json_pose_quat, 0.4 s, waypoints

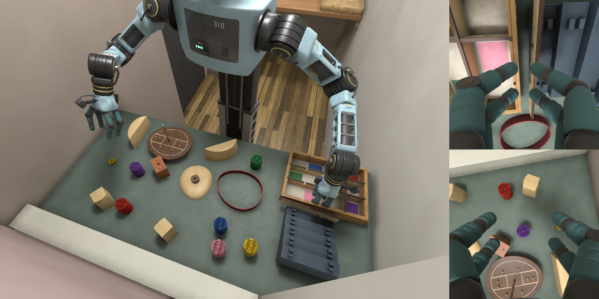R 492 -241 1174, 50 -1 -87, -1 -100 0, 63, tips 19 -40 131, 19 40 131, -19 40 131, -19 -40 131. L 288 533 967, 11 1 -99, 99 12 11, 13, tips 19 15 131, 19 -15 131, -19 -15 131, -19 14 131. Base. Camera 731 388 1769, -49 -29 -82, -47 88 -3
{"right": {"position": [0.492, -0.241, 1.174], "rotation": [0.001, 0.966, -0.006, 0.258], "gripper": 0.063, "thumb": [0.019, -0.040, 0.131], "index": [0.019, 0.040, 0.131], "middle": [-0.019, 0.040, 0.131], "ring": [-0.019, -0.040, 0.131]}, "left": {"position": [0.288, 0.533, 0.967], "rotation": [0.036, 0.662, 0.748, 0.039], "gripper": 0.013, "thumb": [0.019, 0.015, 0.131], "index": [0.019, -0.015, 0.131], "middle": [-0.019, -0.015, 0.131], "ring": [-0.019, 0.014, 0.131]}, "base": [0.000, 0.000, 0.000]}

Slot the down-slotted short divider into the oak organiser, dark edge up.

{"right": {"position": [0.491, -0.241, 1.174], "gripper": 0.064}, "left": {"position": [0.314, 0.526, 0.925], "rotation": [0.044, 0.665, 0.744, 0.047], "middle": [-0.019, -0.014, 0.131], "ring": [-0.019, 0.015, 0.130]}}
